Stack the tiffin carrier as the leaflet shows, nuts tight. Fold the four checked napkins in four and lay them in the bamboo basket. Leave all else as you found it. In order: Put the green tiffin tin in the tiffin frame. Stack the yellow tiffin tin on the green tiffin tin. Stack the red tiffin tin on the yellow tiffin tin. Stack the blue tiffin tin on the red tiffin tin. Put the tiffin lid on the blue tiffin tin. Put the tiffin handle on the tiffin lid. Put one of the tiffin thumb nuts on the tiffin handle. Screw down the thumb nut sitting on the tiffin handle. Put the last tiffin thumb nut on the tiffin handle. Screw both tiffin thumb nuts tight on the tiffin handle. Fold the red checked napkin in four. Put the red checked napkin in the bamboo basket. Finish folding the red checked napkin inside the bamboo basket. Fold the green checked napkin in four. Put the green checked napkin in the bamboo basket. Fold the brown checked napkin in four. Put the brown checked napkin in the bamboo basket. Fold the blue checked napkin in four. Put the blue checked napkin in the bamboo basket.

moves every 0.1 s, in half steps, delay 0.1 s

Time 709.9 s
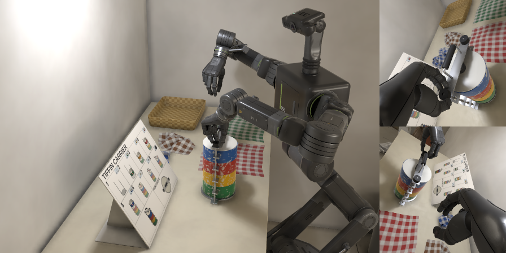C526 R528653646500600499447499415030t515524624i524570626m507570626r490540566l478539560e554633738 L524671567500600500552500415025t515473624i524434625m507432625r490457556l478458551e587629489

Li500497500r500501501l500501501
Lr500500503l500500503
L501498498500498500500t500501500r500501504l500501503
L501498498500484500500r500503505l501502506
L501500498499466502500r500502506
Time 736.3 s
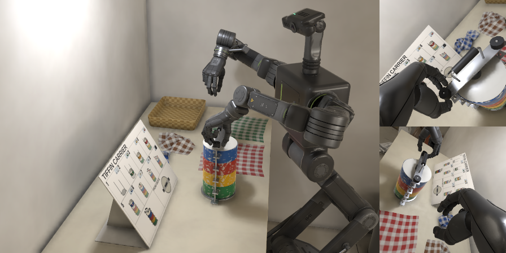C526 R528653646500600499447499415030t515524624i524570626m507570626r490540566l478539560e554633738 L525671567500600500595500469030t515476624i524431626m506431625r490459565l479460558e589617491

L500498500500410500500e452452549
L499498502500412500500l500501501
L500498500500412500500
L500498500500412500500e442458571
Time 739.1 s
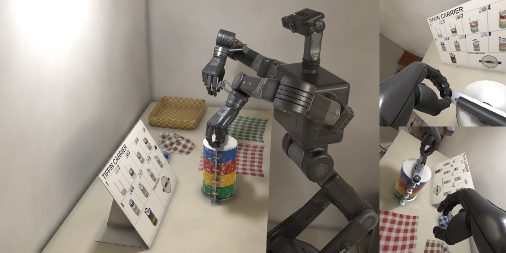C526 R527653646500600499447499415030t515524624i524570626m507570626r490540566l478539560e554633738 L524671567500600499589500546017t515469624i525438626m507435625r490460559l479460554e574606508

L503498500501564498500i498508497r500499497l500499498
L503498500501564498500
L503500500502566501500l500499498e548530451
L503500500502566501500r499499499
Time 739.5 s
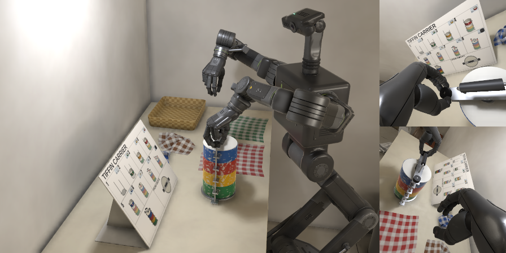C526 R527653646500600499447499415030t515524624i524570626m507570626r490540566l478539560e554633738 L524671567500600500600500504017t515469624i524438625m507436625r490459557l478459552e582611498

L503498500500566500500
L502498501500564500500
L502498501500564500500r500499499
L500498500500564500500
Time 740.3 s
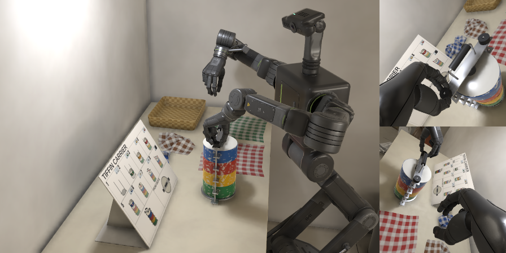C526 R528653646500600499447499415030t515524624i524570626m507570626r490540566l478539560e554633738 L524671567500600500571500429017t515469624i524438625m507436625r490457556l478459551e590623489

L502498501500548500500
L502498501500532500500
L502498501
hold
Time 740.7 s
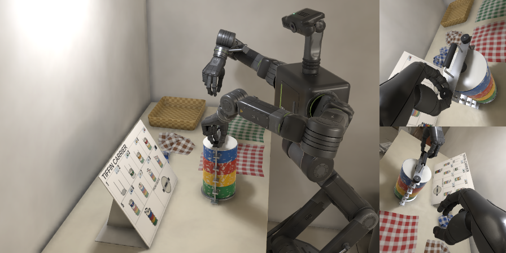C526 R527653646500600499447499415030t515524624i524570626m507570626r490540566l478539560e554633738 L524671567500600500552500415017t515470624i524438625m507436625r490457556l478459551e588626489

hold
Lt502489497i499505499m499504499
Lt501496499i500502499m500502499
Lt500501500i500499500m500499500
Lt500501500i500499500
Lt500501500i500498500m500498500
Lt500502500i500497500m500497500
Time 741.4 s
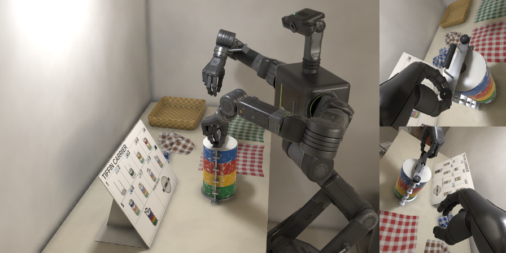C526 R528653646500600499447499415030t515524624i524570626m507570626r490540566l478539560e554633738 L524671567500600500552500415021t515472624i524437625m506435625r490457556l478459551e588626489

Lt500504500i500495500m500496500
hold
Lt500502500i500496500r500501502l500501502
Lr500503503l500501504
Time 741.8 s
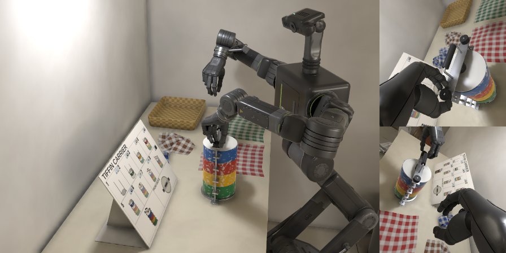C526 R528653646500600499447499415030t515524624i524570626m507570626r490540566l478539560e554633738 L524671567500600500552500415029t515476624i524432625m506431625r490458556l478459552e588626489

L501500498500498500500r500502506l500501503
L501500498500484500500r500501504l501501505
L501498498500466500500
L503498500500442500500r500500502l501501504e516466503
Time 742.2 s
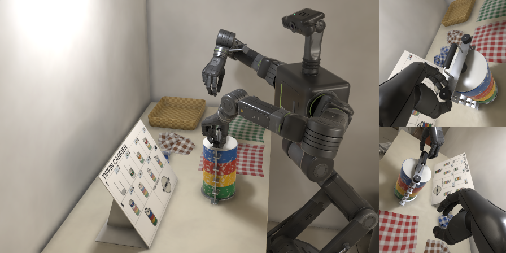C526 R527653646500600499447499415030t515524624i524570626m507570626r490540566l478539560e554633738 L524671567500600500561500421030t515476624i524431625m506431625r490460562l478460557e589625489

L503498500500426500500r500500502
L502498501500416500500r500500502
L500498500500412500500r500500502l500500501
L500498500500412500500r500500502
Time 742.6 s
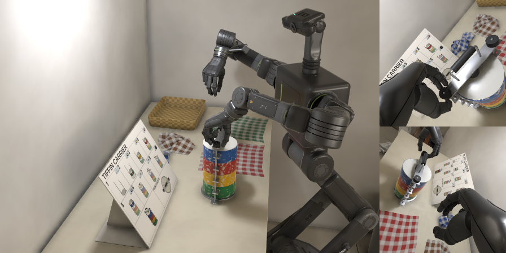C526 R528653646500600499447499415030t515524624i524570626m507570626r490540566l478539560e554633738 L525671567500600500593500462030t515476624i524431625m506431625r490460564l479461559e589617491

L500498500500412500500r500500502
L499498502500412500500e449450553
L499498502500412500500
L500498500500414500500
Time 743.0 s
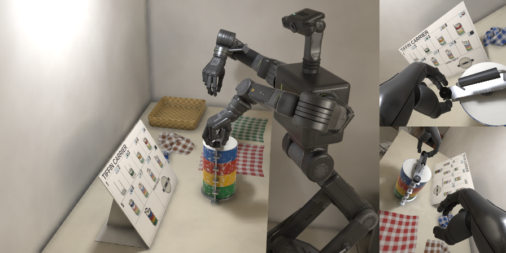C526 R528653646500600499447499415030t515524624i524570626m507570626r490540566l478539560e554633738 L524671567500600500598500520030t515476624i524431625m506431625r490460566l478461560e580609500

L501500498500416500500e446464569
L501498498500428500500
L501498498500446500500
L501498498500470500500
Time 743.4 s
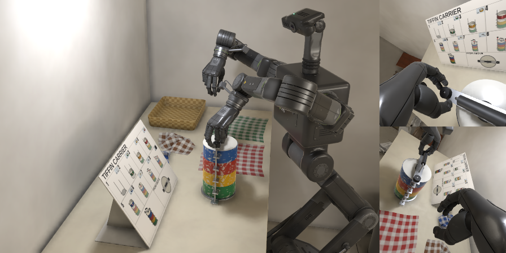C526 R527653646500600499447499415030t515524624i524570626m507570626r490540566l478539560e554633738 L524671567500600500577500564030t515476624i524431625m506431625r490460566l478461560e572603511

hold
hold
hold
hold
Lt500495500i500505500m500505500
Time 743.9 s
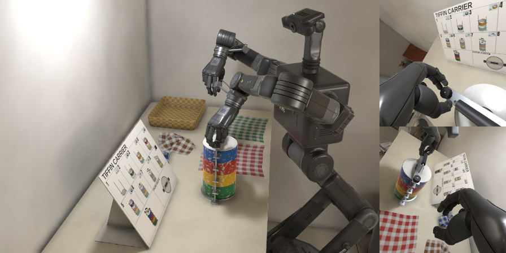C526 R528653646500600499447499415030t515524624i524570626m507570626r490540566l478539560e554633738 L524671567500600500574500567030t515476624i524431625m506431625r490460566l478461560e571603513

hold
Lt500495500i500505500
Lt500495500i500501500m500499500
hold
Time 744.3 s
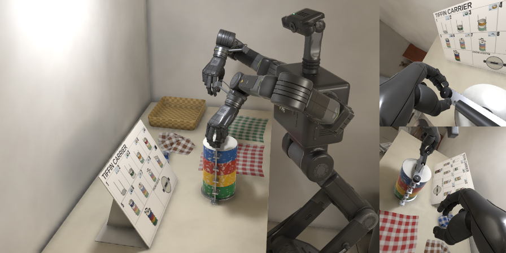C526 R527653646500600499447499415030t515524624i524570626m507570626r490540566l478539560e554633738 L524671567500600500574500567021t515470625i524434626m506434625r490460566l478461560e571603513

Lt500498500
Lt501496499i499504499m500504499
Lt501492497i499507498m500507498r500500497l501500497
L501500498500506500500t501495499i499506499m500505499
L501500498500518500500t501494498r500500497
L503498500500534500500t501493498i499505499m500504499r500500497l501500497
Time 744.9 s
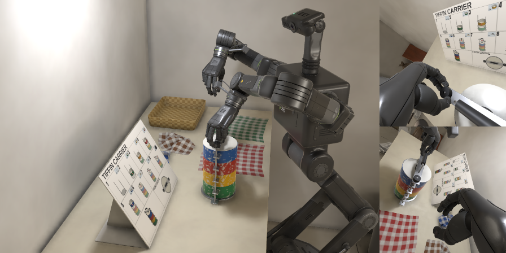C526 R527653646500600499447499415030t515524624i524570626m507570626r490540566l478539560e554633738 L524671567500600500576500565019t515469624i524435625m506435625r490460563l479461557e571603512

L503498500500550500500t500491497i499506498m500505498r500500497e531514458
L501500498500560500500
L501500498500564500500t500491497r500500497l500500498
L503498500500566500500t501490497l500500498e545528449
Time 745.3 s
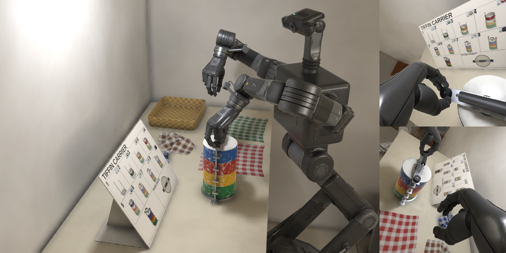C526 R527653646500600499447499415030t515524624i524570626m507570626r490540566l478539560e554633738 L524671567500600499593500537018t515469624i524436625m506435625r490460560l479461555e578607503

L503498500502566501500r500499497l500500498
L502498501502566501500l500499498
L502498501500566500500
L502498501500566500500t500491498r499499499
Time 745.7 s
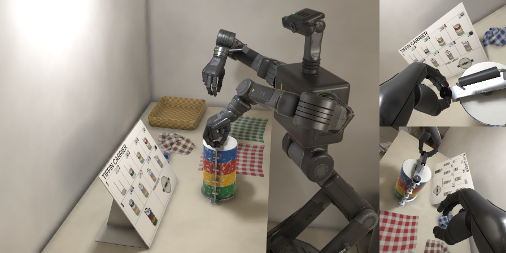C526 R528653646500600499447499415030t515524624i524570626m507570626r490540566l478539560e554633738 L524671567500600500600500493018t515469624i524436625m506435625r491460557l479460552e586614494

L502498501500564500500t500492498i499505499m500504499l500499499
L500500500500564500500r499499499e522524479
L502498501500566500500i499504499r500498499l500499499
L502498501500566500500
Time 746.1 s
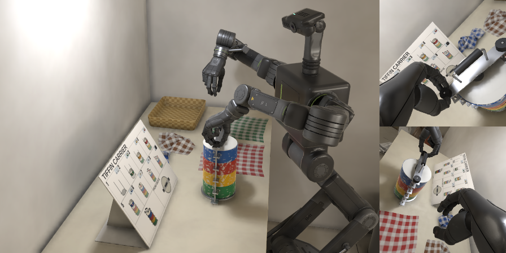C526 R528653646500600499447499415030t515524624i524570626m507570626r490540566l478539560e554633738 L524671567500600500587500452018t514469624i523437625m506435625r490459556l478459551e590619490

L502498501500566500500
L500500500500560500500
L502500501500548500500t502490498i500504499
L502498501500532500500t502489497
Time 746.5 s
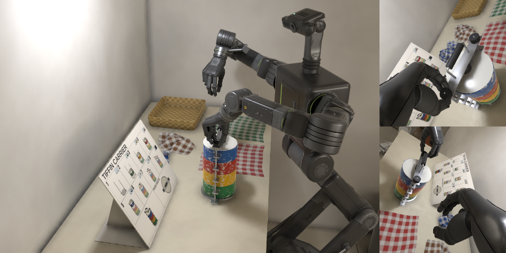C526 R528653646500600499447499415030t515524624i524570626m507570626r490540566l478539560e554633738 L524671567500600500560500420018t514470624i523437625m506436625r490457556l478459551e589625489

Lt502487496i500505498m500504498
Lt501486495m500505498
Lt501486496
hold
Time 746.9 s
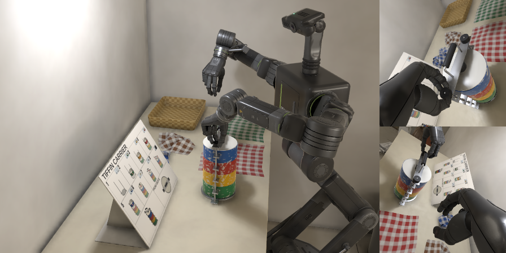C526 R528653646500600499447499415030t515524624i524570626m507570626r490540566l478539560e554633738 L524671567500600500552500415018t515469624i524437625m506436625r490457556l478459551e588626489

R503498497m499500500 Lt501487496i499506499
R508498478500504500500
R514500455500510500500
R518504427500516500500
R520508413500522500500e427454428 L503500500500500500500
